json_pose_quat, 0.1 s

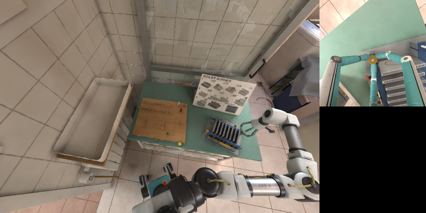R 198 -769 63, 0 0 -100, 9 100 0, 18, tips 0 -15 198, 15 5 199, -11 10 198. Base. Camera 154 -37 993, 47 -18 -86, -36 -93 -1
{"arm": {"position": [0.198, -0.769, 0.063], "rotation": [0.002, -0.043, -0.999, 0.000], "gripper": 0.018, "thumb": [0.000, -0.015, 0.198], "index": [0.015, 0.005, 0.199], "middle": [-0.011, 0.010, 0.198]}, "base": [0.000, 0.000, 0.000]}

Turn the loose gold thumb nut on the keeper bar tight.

{"arm": {"position": [0.197, -0.768, 0.062], "rotation": [0.002, -0.050, -0.999, 0.000], "gripper": 0.020, "thumb": [0.000, 0.009, 0.188], "index": [-0.020, -0.008, 0.183], "middle": [0.015, -0.012, 0.184]}}
